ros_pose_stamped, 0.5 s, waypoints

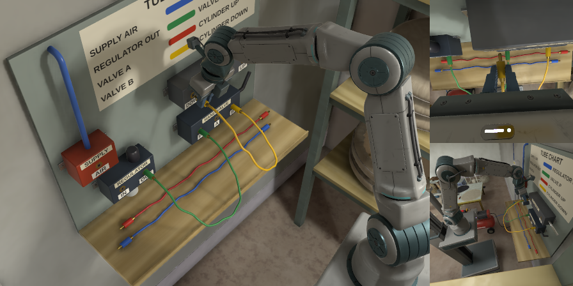R 631 -60 290, 30 -4 -95, -14 -99 0, 14. Base. Camera 52 673 1179, 39 -53 -75, -81 -59 -1
pose: {position: {x: 0.6312, y: -0.0596, z: 0.2895}, orientation: {x: 0.986, y: -0.067, z: 0.154, w: 0.011}}
gripper: {position: 0.0135}
base: {forward: 0.0000, left: 0.0000, turn_left: 0.000}

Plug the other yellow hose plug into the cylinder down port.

pose: {position: {x: 0.6495, y: -0.0612, z: 0.2897}, orientation: {x: 0.985, y: -0.067, z: 0.158, w: 0.009}}
gripper: {position: 0.0003}
base: {forward: 0.0001, left: 0.0000, turn_left: 0.000}
